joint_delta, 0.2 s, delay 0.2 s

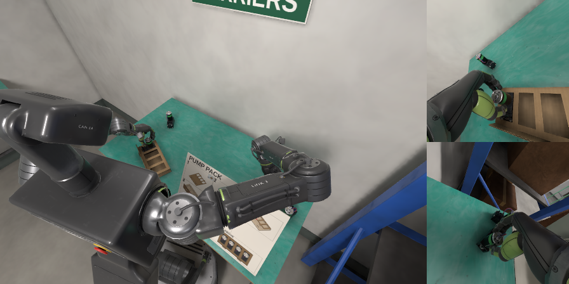R joints 96 57 -128 96 -99 93 -14, 387 -432 877, 0 2 -100, -59 -81 -1, 26, tips 15 25 124, 24 67 126, 6 66 125, -10 40 62, -21 39 56. L joints 42 62 -62 118 36 -62 51, 453 248 880, -1 3 -100, -99 15 1, 38, tips 15 -20 124, 24 -73 126, 7 -73 125, -10 -41 62, -22 -40 57. Torso joints 465. Base. Camera -79 -357 1675, 60 25 -76, 33 -94 -5

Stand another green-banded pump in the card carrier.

R512486523489555539547485t502519495i498489497m500492497r500501495l500501497 L566484528482578448451506t500503500i500497500m500497500r500500503l501500502 B500500500
